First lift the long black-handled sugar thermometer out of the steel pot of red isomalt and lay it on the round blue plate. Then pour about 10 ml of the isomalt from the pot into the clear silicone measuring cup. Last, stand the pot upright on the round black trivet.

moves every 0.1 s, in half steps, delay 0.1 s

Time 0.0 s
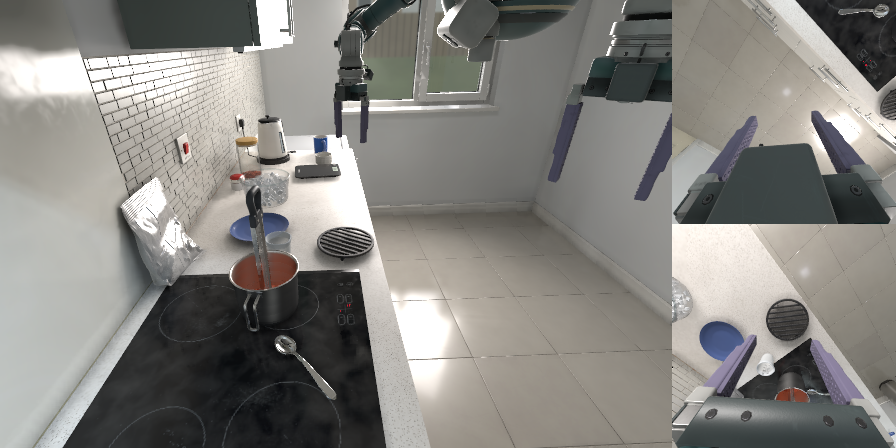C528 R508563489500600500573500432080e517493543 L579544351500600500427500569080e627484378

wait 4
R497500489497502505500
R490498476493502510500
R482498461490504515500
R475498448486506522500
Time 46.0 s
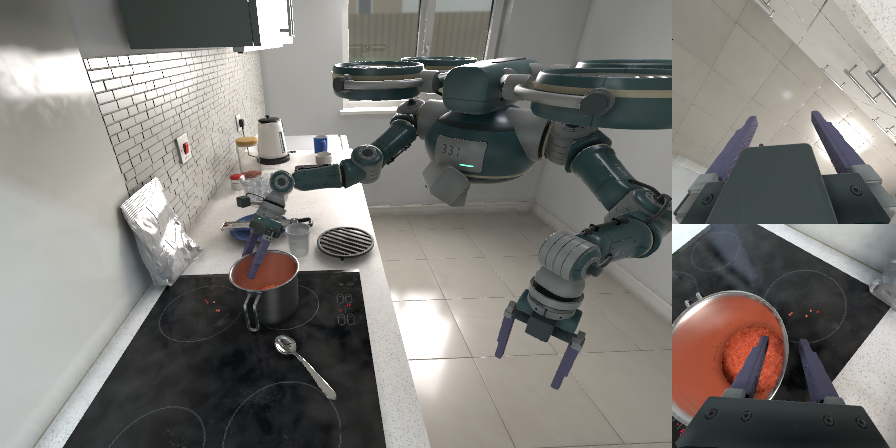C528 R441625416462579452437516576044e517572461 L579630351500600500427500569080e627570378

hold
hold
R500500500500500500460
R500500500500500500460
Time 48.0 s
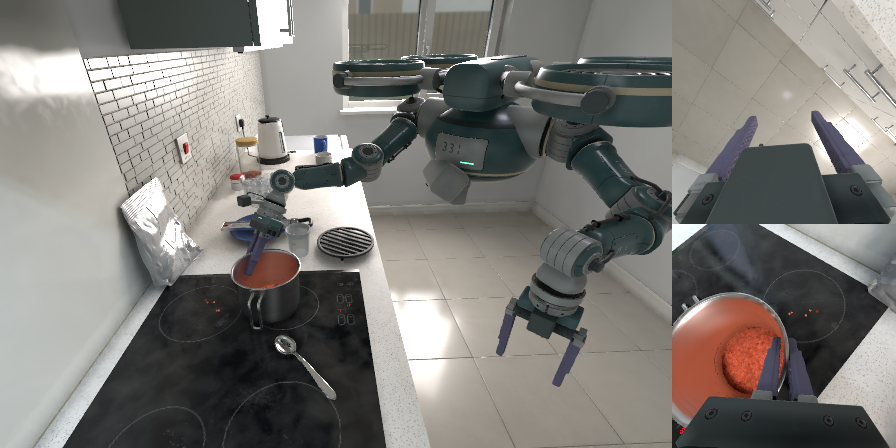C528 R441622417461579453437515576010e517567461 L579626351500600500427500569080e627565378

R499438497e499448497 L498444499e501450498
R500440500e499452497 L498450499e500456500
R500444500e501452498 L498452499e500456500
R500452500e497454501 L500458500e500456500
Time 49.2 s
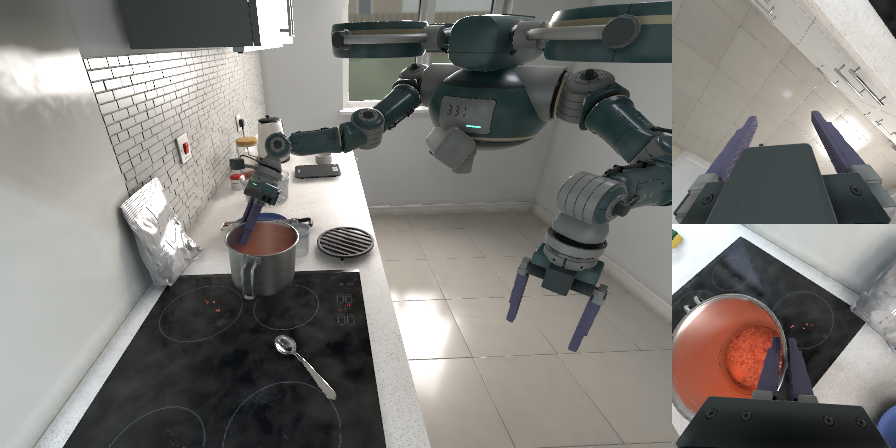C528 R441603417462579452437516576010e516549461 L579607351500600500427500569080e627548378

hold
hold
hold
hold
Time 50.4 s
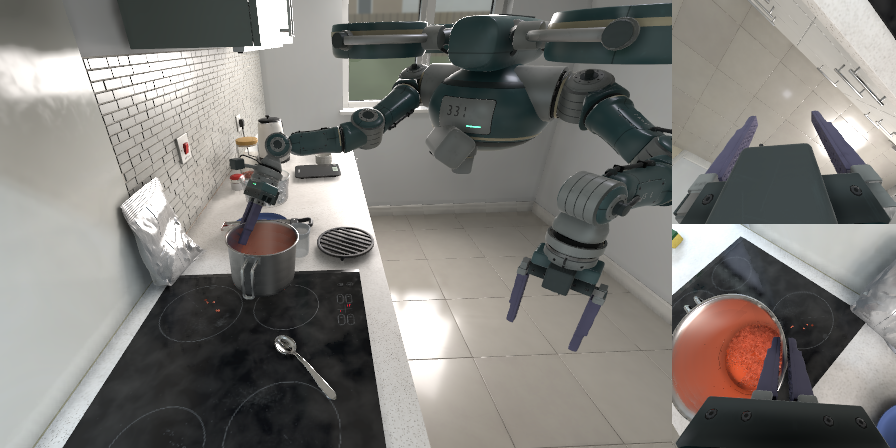C528 R441603416462579452437516576010e516549461 L579607351500600500427500569080e627547378

hold
hold
hold
hold
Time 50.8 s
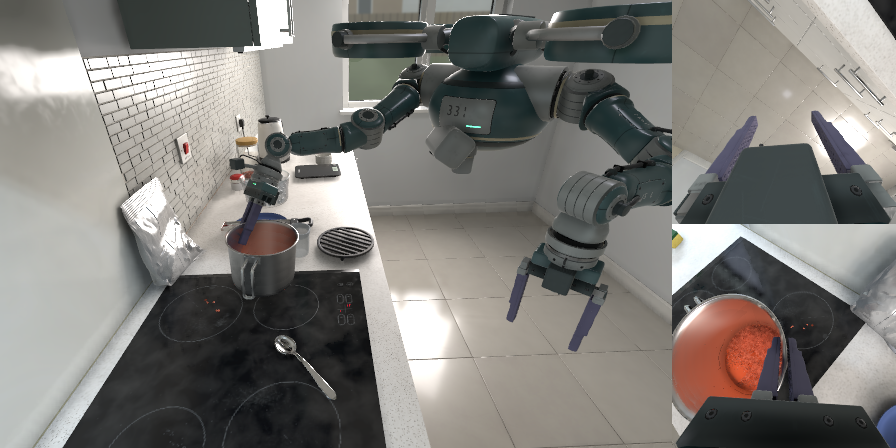C528 R441603417462579452437516576010e516549461 L579607351500600500427500569080e627547378

hold
hold
hold
hold
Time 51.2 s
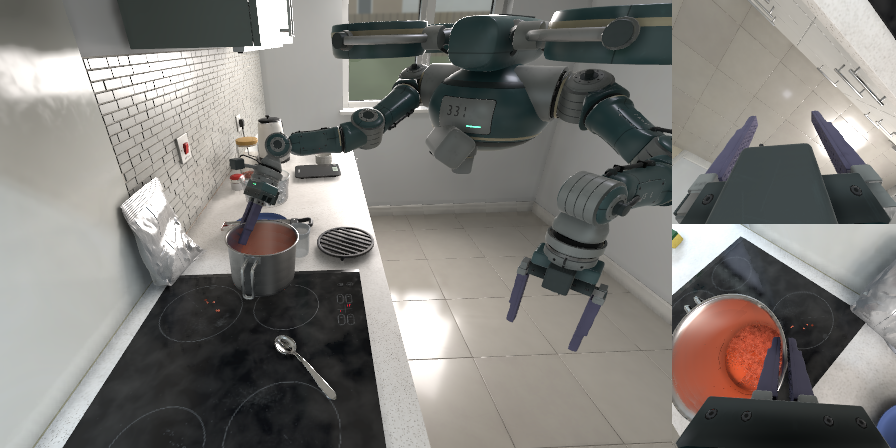C528 R441603417462579452437516576010e516549461 L579607351500600500427500569080e627547378

hold
hold
hold
hold
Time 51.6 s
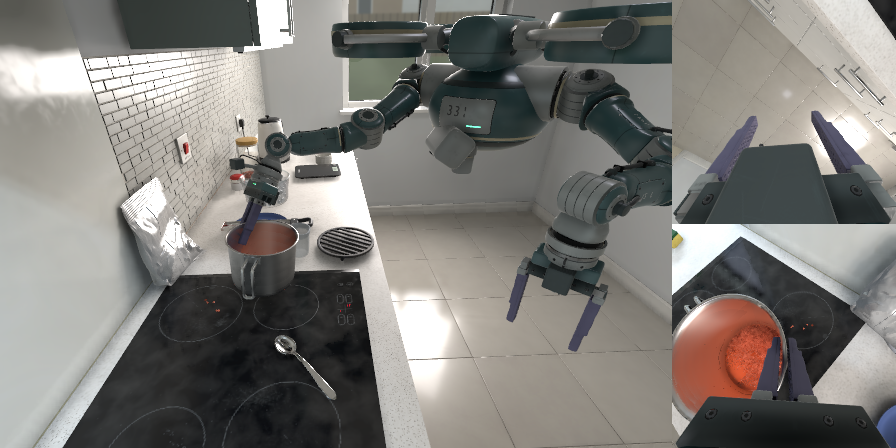C528 R441603417462579452437516576010e516549461 L579607351500600500427500569080e627547378

hold
hold
hold
hold
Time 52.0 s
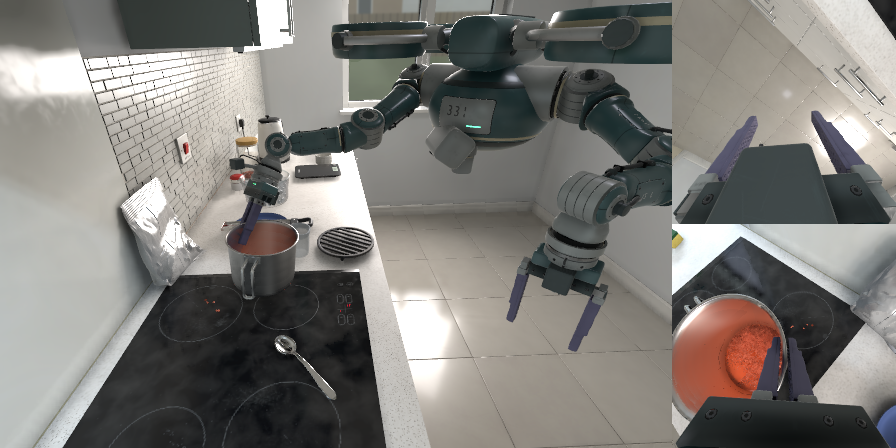C528 R441603416462579452437516576010e516549461 L579607351500600500427500569080e627547378

hold
hold
hold
hold
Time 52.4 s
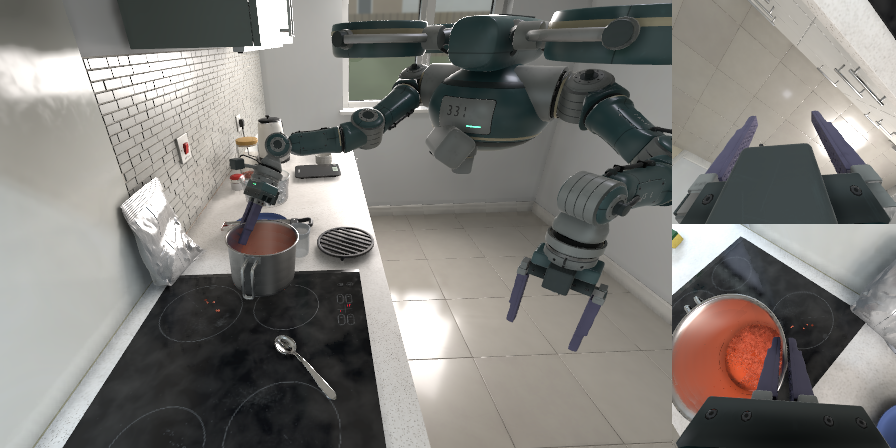C528 R441603417462579452437516576010e516549461 L579607351500600500427500569080e627547378

hold
hold
hold
hold
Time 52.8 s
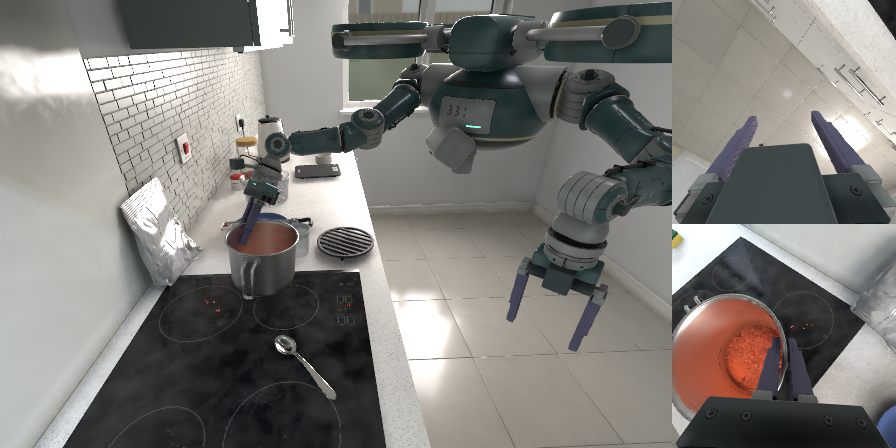C528 R441603417462579452437516576010e516549461 L579607351500600500427500569080e627547378

hold
hold
hold
hold
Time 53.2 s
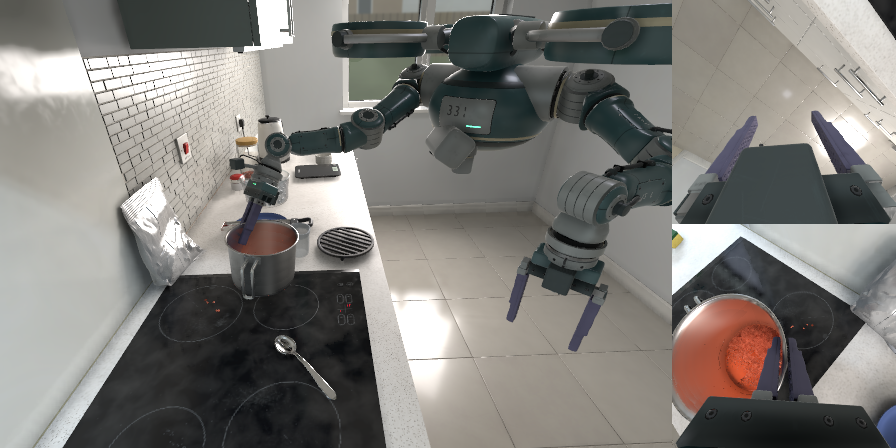C528 R441603417462579452437516576010e516549461 L579607351500600500427500569080e627547378

hold
hold
hold
hold
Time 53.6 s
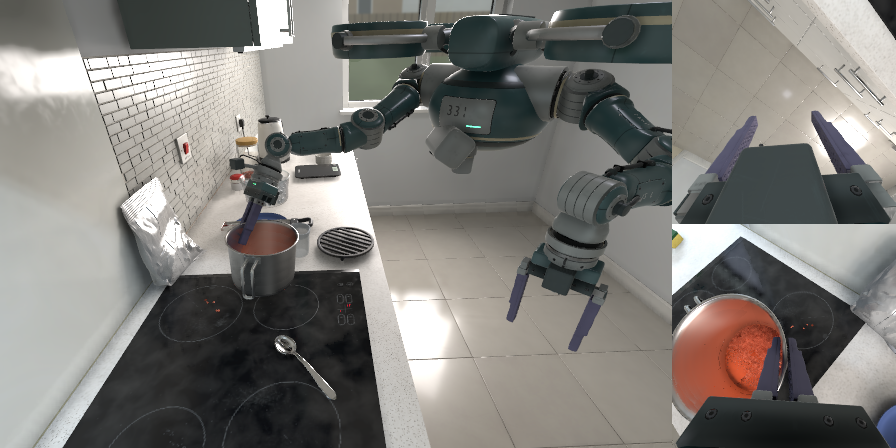C528 R441603417462579452437516576010e516549461 L579607351500600500427500569080e627547378

hold
hold
hold
hold
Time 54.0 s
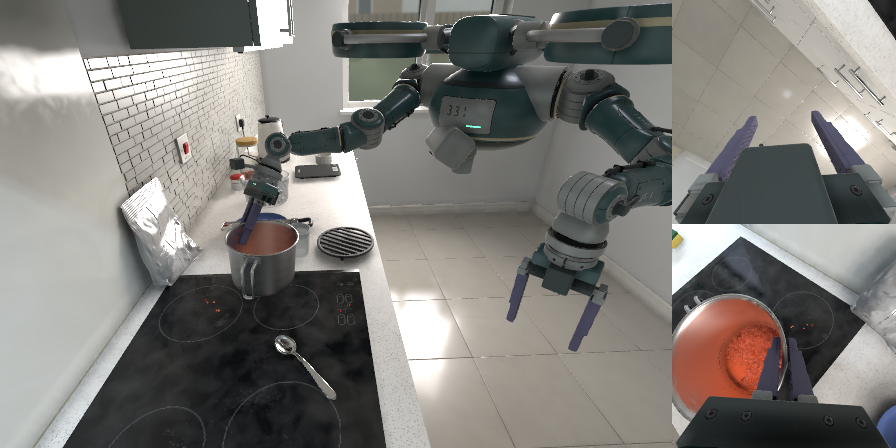C528 R441603417462579452437516576010e516549461 L579607351500600500427500569080e627547378

hold
hold
R497494505497496501500 L486502509498502504500
R495492513500492504500 L472504519495506509500
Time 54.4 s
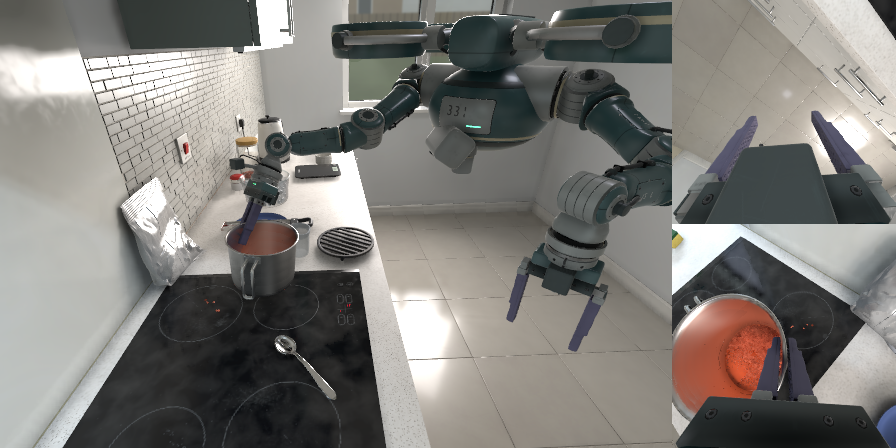C528 R441603417462579452437516576010e516549461 L579607351500600500427500569080e627548378

R492488523502486510500 L455510533494510515500
R490486527502480513500 L443512542491512520500
R487484532501478514500 L428516554490516527500
R486484535502476517500 L417516562488518530500
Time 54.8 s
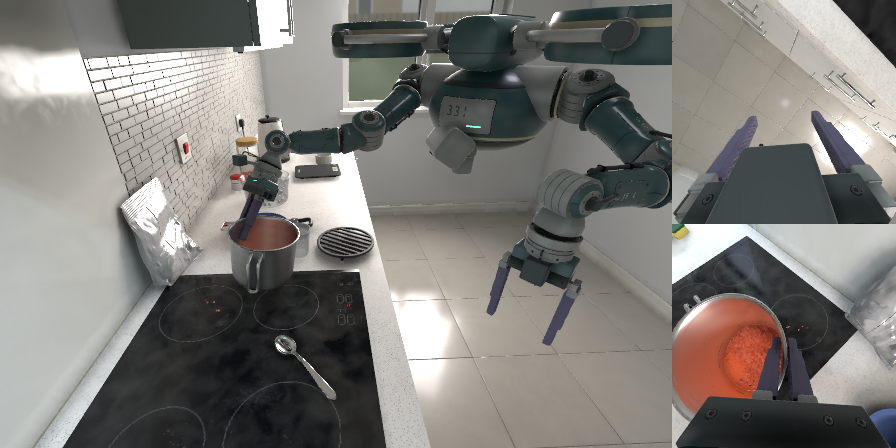C528 R440601420461577450428510569009e517551462 L571609357490599496432497573080e629550379

R487484536504476518500 L412516566487520532500
R486482538505476516500 L412516566487520532500
R486482538505474516500 L412516566487520532500
R486484538504474518500 L414516567487518532500
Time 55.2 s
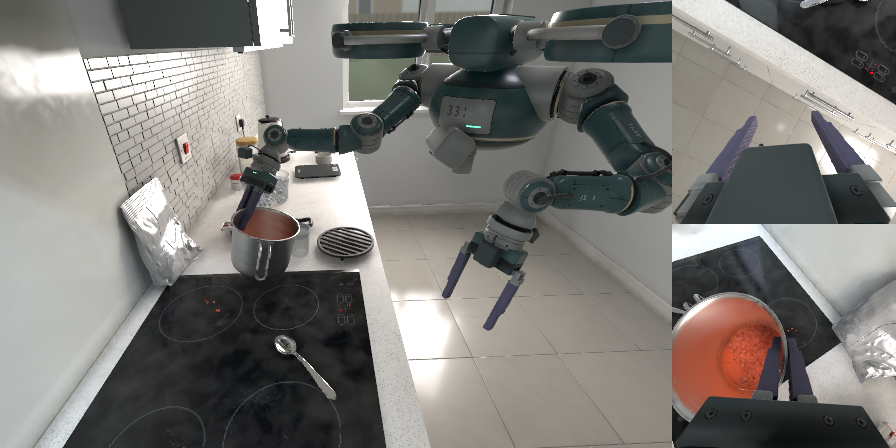C528 R436598429461574445416495553009e515553465 L551613372465593489446490583080e627558383

R487484536502476517500 L414516567487518532500
R488484535503476515500 L415514566488520530500
R487484536505476516500 L414514567487520529500
R489484537505474516500 L414514567486520531500e466536534
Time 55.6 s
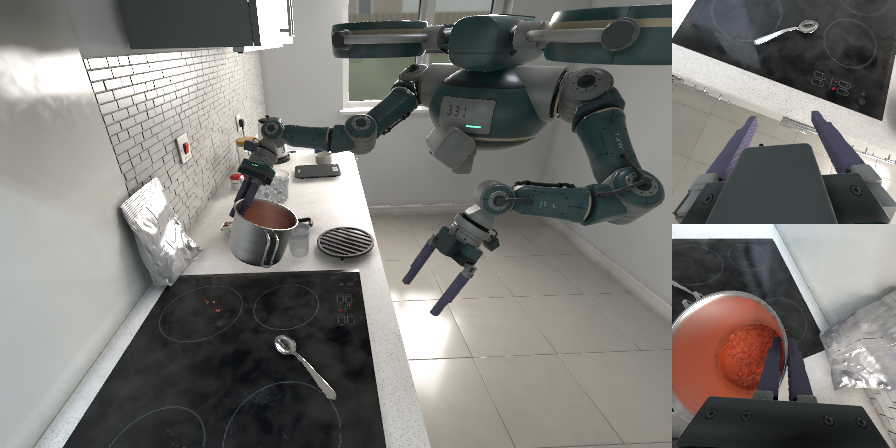C528 R434595437462571440409482536008e511554469 L533616386444582487461488591080e621567389

R488484539505474516500 L416514568487518532500e467534537
R487484536505476516500 L417512567487518532500
R487484536504476518500 L418512569486518531500
R489484537505476516500 L418512568486518531500
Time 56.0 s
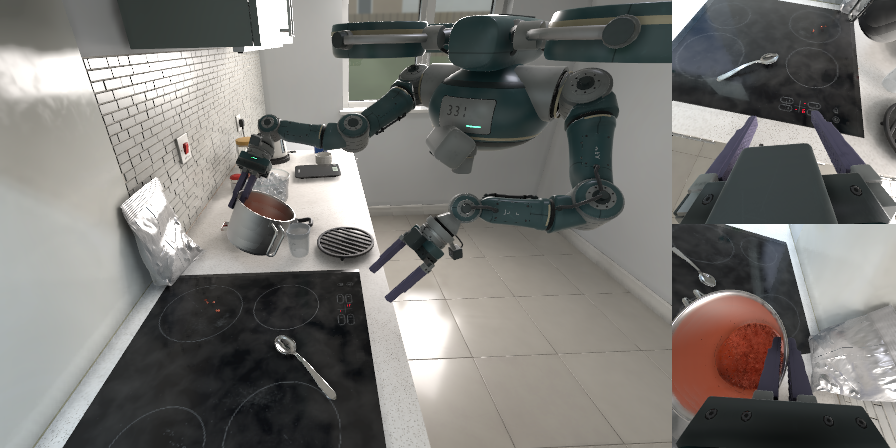C528 R432593444464569437407469520008e508555474 L517619399428568489474489596080e615572395

R490486536506476514500 L417514567487520532500
R490486531504480514500 L418514565488518530500
R492488523502484510500 L428512559489516526500
R495492518502490505500 L440508552489514521500
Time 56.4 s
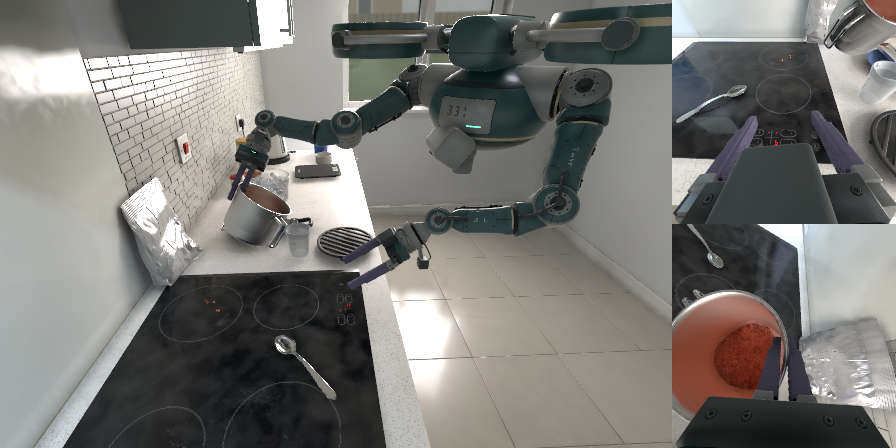C528 R429590451467566433410456501008e503553482 L498622415412548495491495600080e602579412

R498494508 L456506535492510516500
R499494502502498501500 L472506523496506512500
L487504511
hold
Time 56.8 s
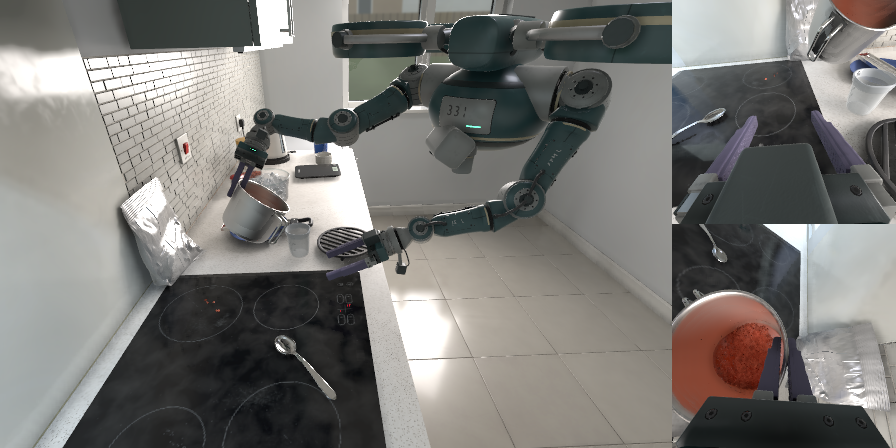C528 R429590453468566433411454497008e503553483 L490623422407538499499499600080e597580421

hold
hold
hold
hold
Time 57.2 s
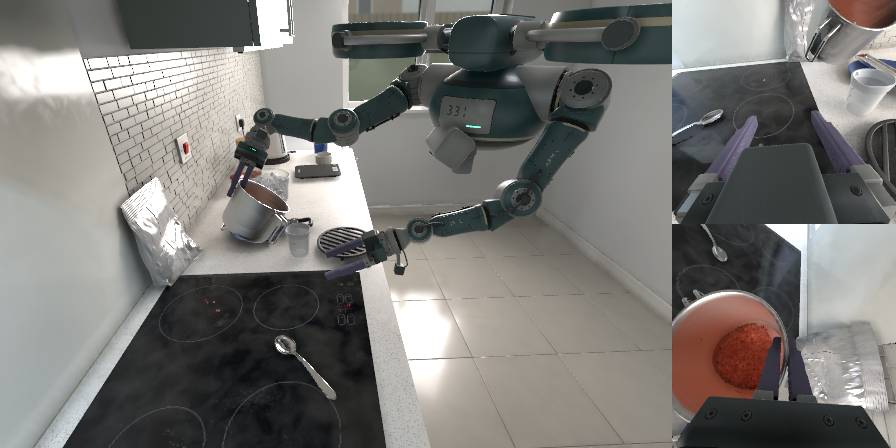C528 R429590453468566433411454497008e503553483 L490623422407538499498499600080e597580421

L497500496
hold
L496498498
hold
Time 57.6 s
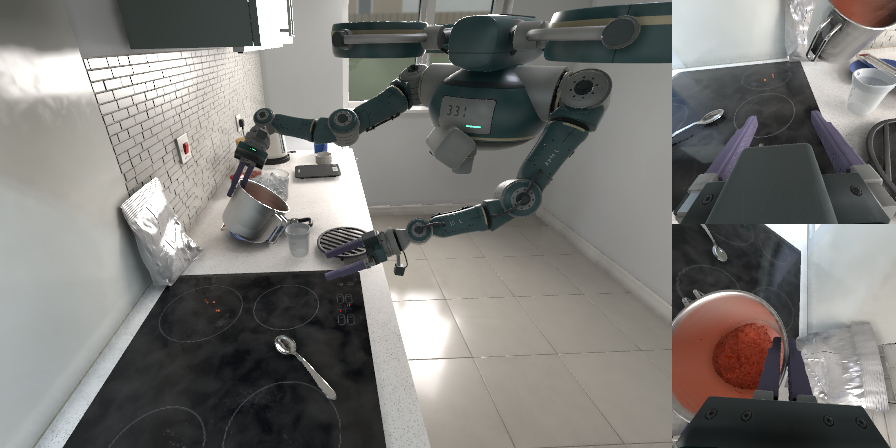C528 R429590453468566433411454497008e503553483 L490623422407538499498499600080e596579421

hold
hold
hold
hold
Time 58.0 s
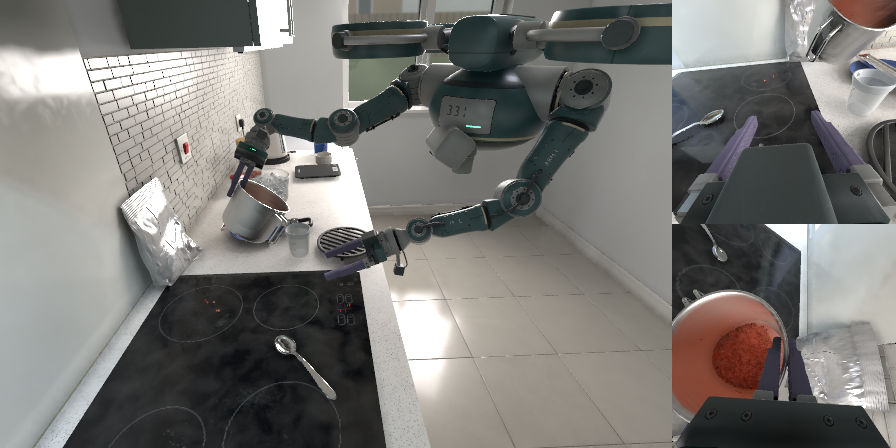C528 R429590453468566433411454497008e503553483 L489623422407538499498499600080e596579421

hold
hold
hold
hold
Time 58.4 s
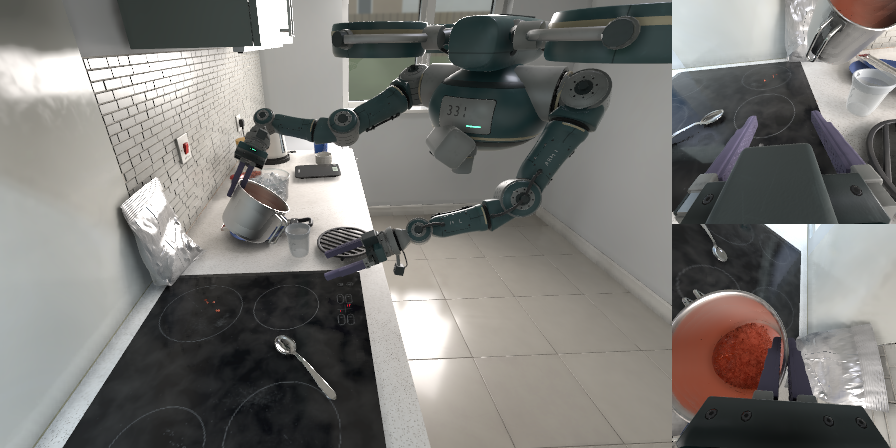C528 R429590453468566433411454497008e503553483 L489623422407538499498499600080e596579421

hold
hold
hold
hold
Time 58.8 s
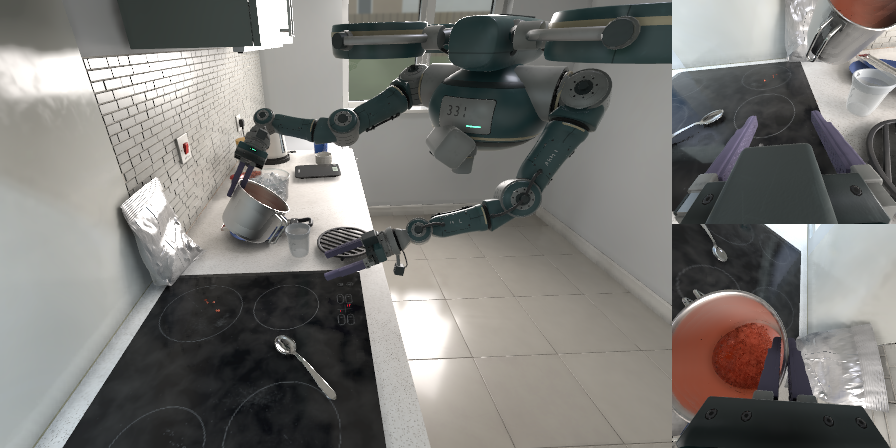C528 R429590453468566433411454497008e503553483 L490623422407538499498499600080e596579421

hold
hold
hold
hold
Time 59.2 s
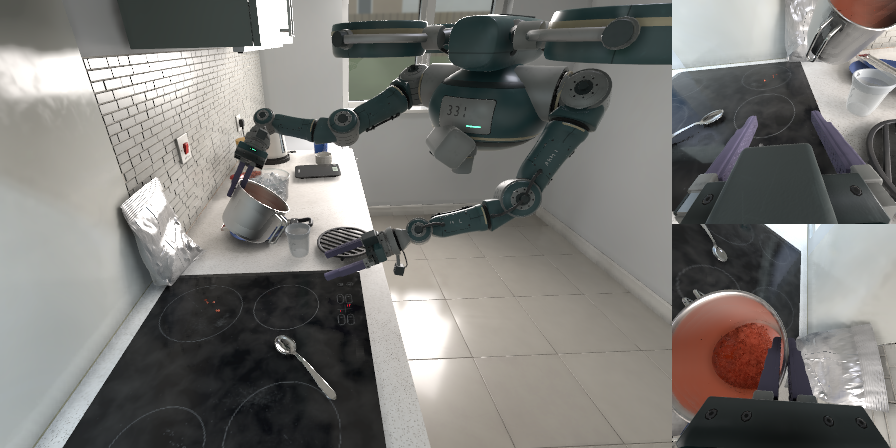C528 R429590453468566433411454497008e503553483 L490623422407538499498499600080e596579421

hold
hold
hold
hold
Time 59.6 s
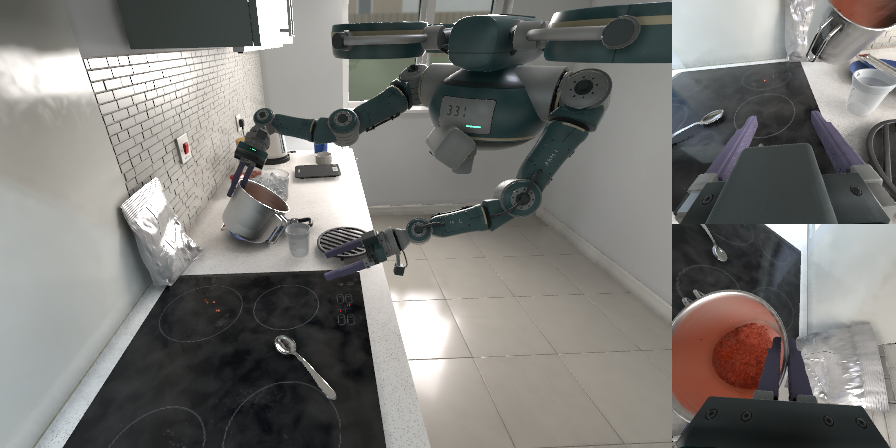C528 R429590453468566433411454497008e503553483 L490623422407538499498499600080e596579421

hold
hold
hold
hold
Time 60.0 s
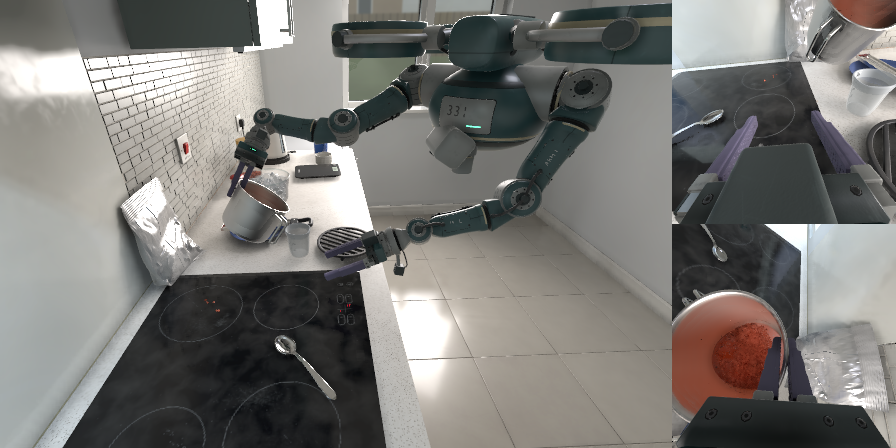C528 R429590453468566433411454497008e503553483 L490623422407538499498499600080e596579421

hold
hold
hold
hold
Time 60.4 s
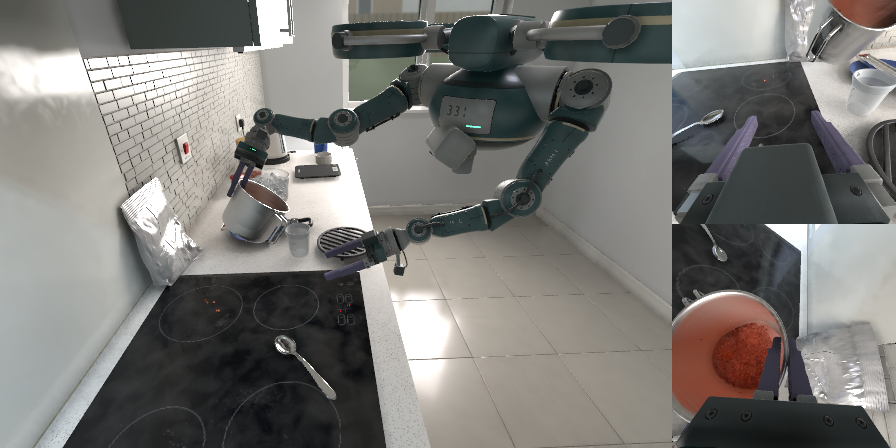C528 R429590453468566433411454497008e503553483 L489623422407538499498499600080e596579421

hold
hold
hold
hold
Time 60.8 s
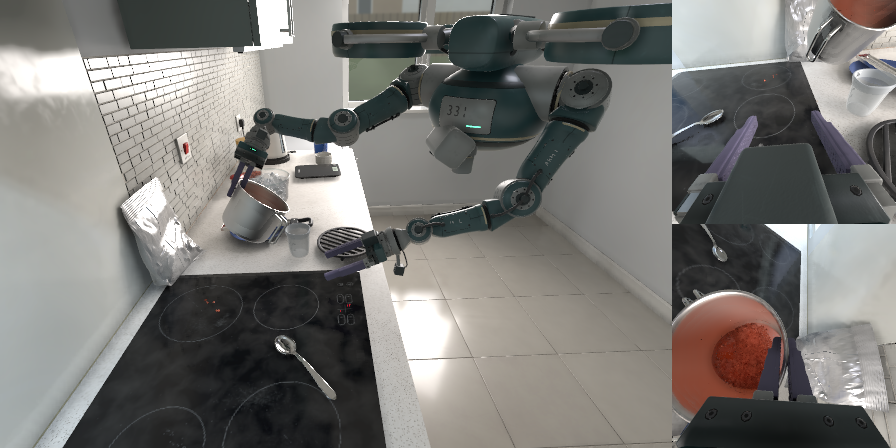C528 R429590453468566433411454497008e503553483 L490623422407538499498499600080e596579421

hold
hold
hold
hold
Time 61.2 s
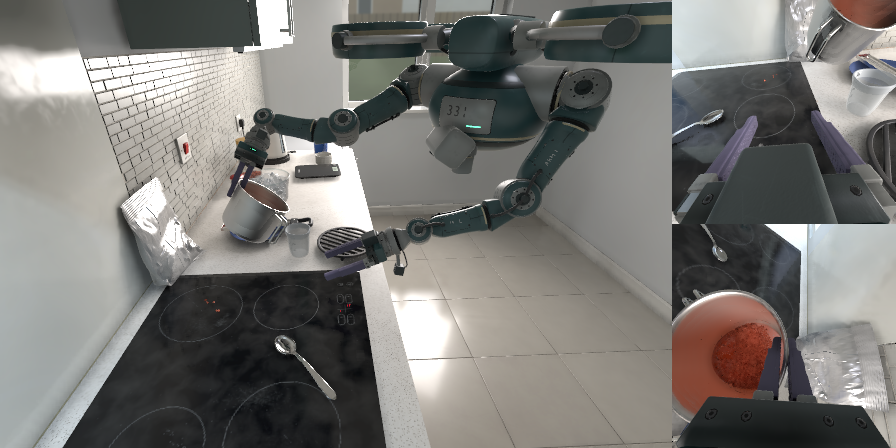C528 R429590453468566433411454497008e503553483 L489623422407538499498499600080e596579421

hold
hold
hold
hold
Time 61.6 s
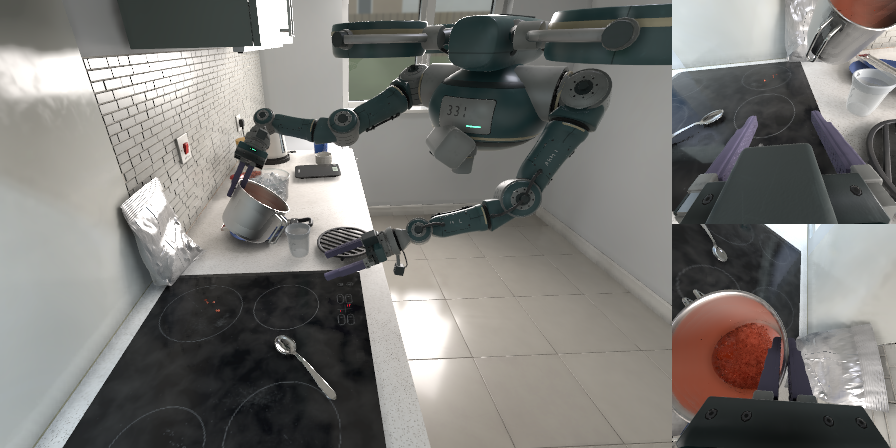C528 R429590453468566433411454497008e503553483 L490623422407538499498499600080e596579421

hold
hold
hold
hold
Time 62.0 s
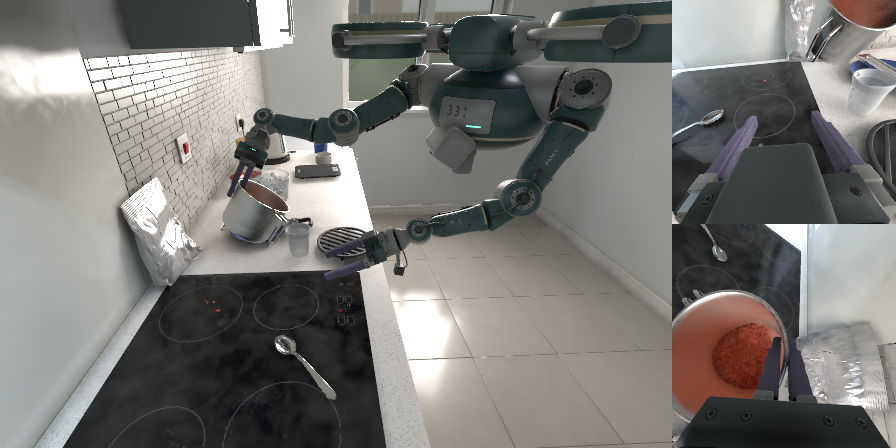C528 R429590453468566433411454497008e503553483 L489623422407538499498499600080e596579421

hold
hold
hold
hold
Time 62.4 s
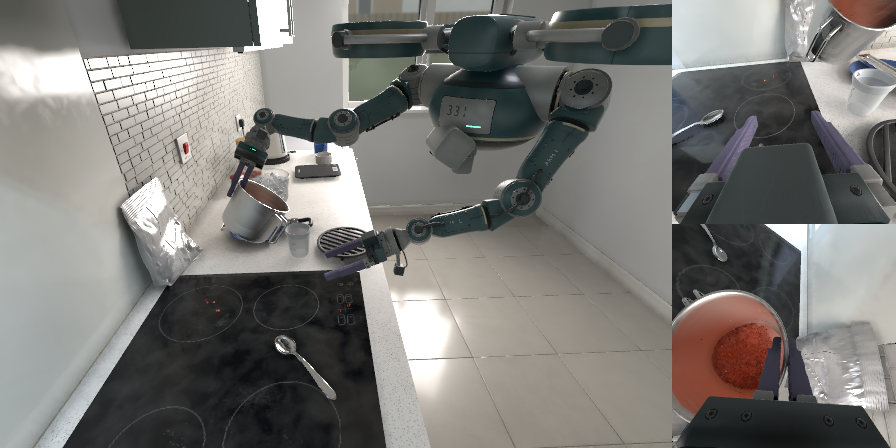C528 R429590453468566433411454497008e503553483 L489623422407538499498499600080e596579421

hold
hold
hold
hold
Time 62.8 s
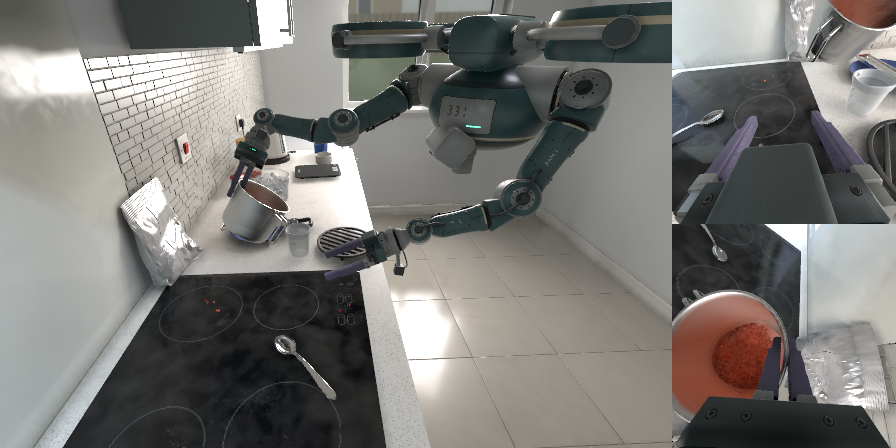C528 R429590453468566433411454497008e503553483 L490623422407538499498499600080e596579421

hold
hold
hold
hold
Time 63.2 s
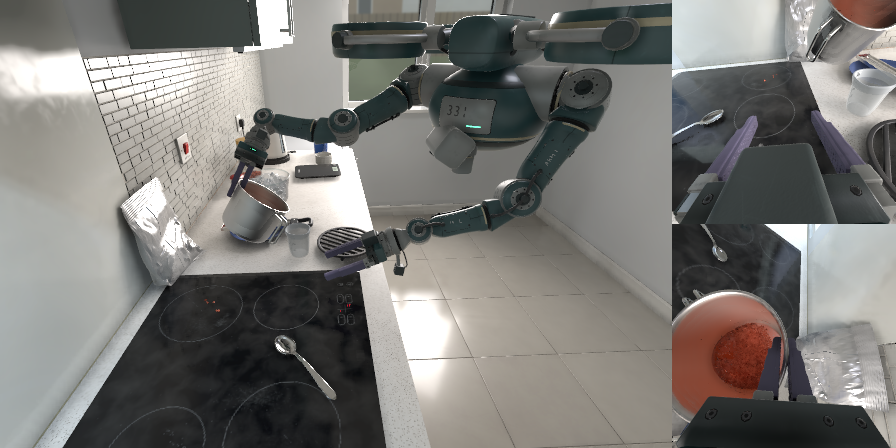C528 R429590453468566433411454497008e503553483 L489623422407538499498499600080e596579421

hold
hold
R504494502498500504500
R510492503499498511500
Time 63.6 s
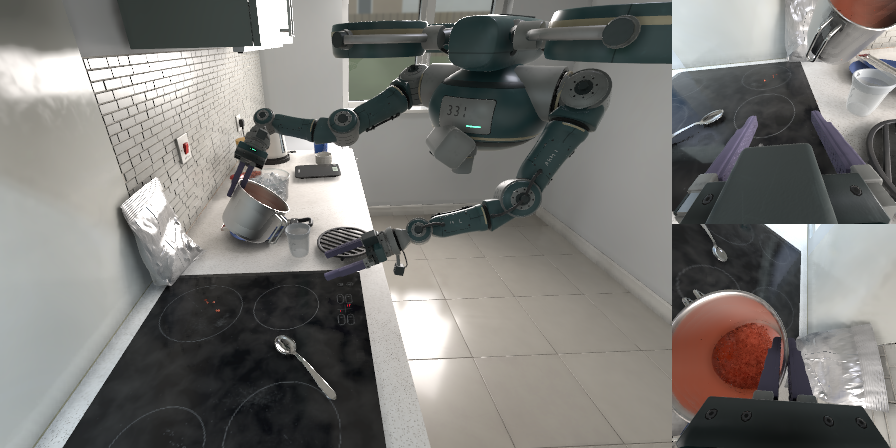C528 R429590453467566433411454497008e503554483 L489623422407538499498499600080e596579421

R520492504498498517500
R525488504497498523500
R529490504497496526500
R531490505497496526500
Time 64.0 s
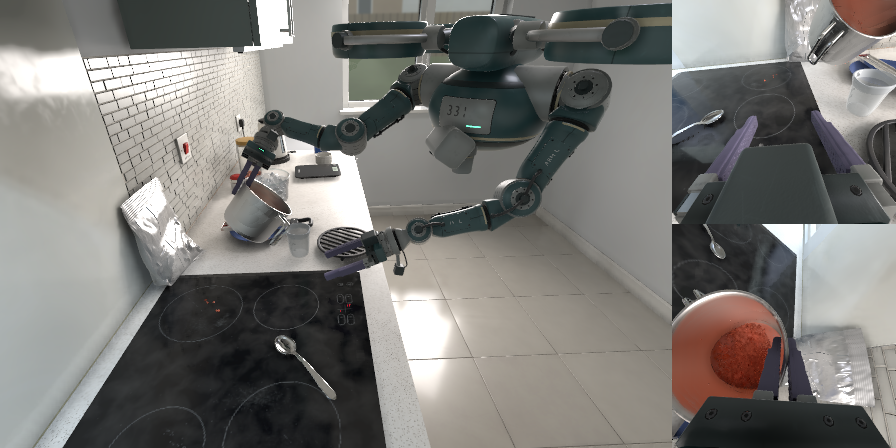C528 R433589454460561431418443497008e509559478 L489623422407538499498499600080e596579421

R532488508495496527500
R532486508495498527500
R530486507495498527500
R532486508493500526500
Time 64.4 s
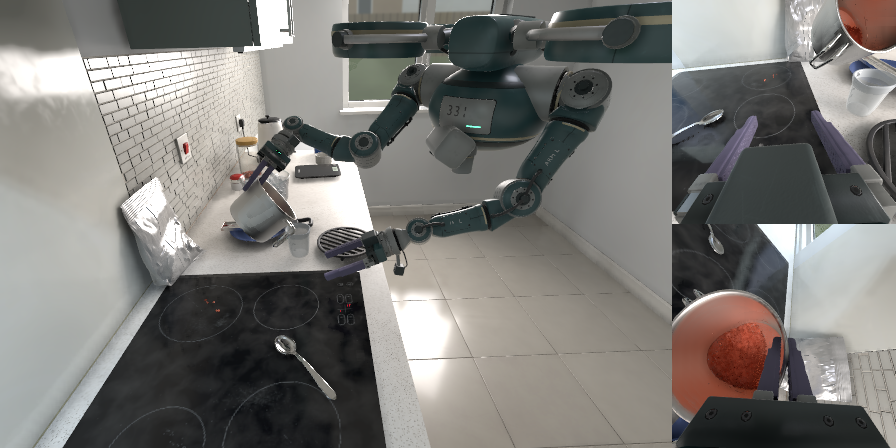C528 R439587455451550429431428498008e518567474 L489623422407538499498499600080e596579421

R531486510492500528500
R528488511493500526500
R523490508494500520500
R516492504495500513500
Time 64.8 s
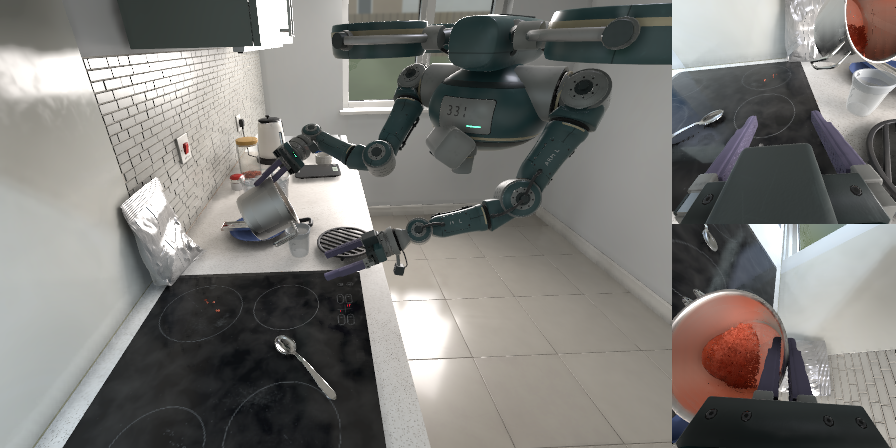C528 R447585457441534427448415502008e529573471 L489623422407538499498499600080e596579421

R508494502
hold
R498496499499500502500
R498496499
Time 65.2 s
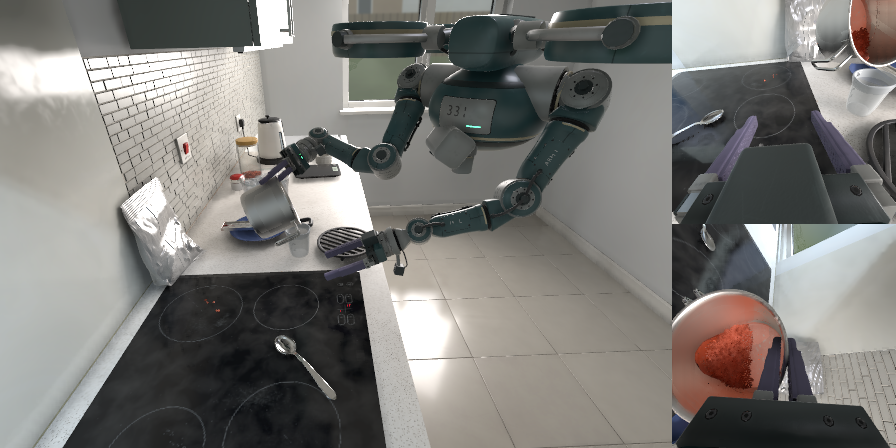C528 R449584458440531426451413503008e530573471 L489623422407538499498499600080e596579421

hold
R499496502499500502500
hold
hold
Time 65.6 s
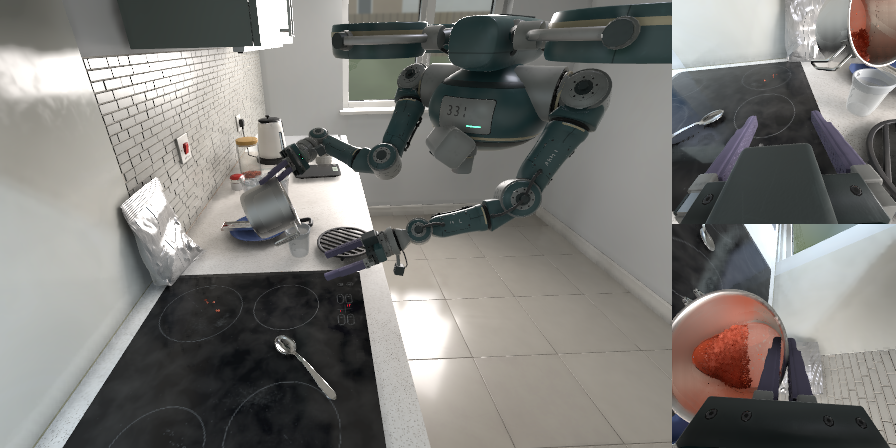C528 R449584458440530426452412503008e530574471 L490623422407538499498499600080e596579421

hold
hold
hold
hold
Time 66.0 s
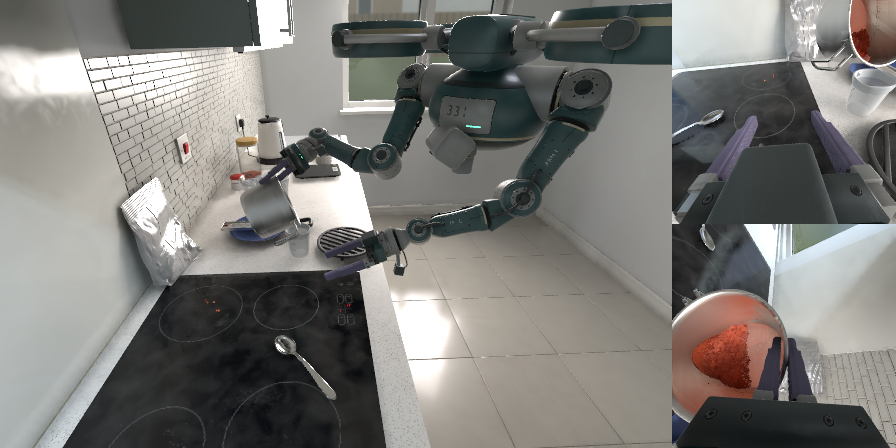C528 R449584458440531426452412503008e530574471 L489623422407538499498499600080e596579421

hold
hold
hold
R502496501497500505500
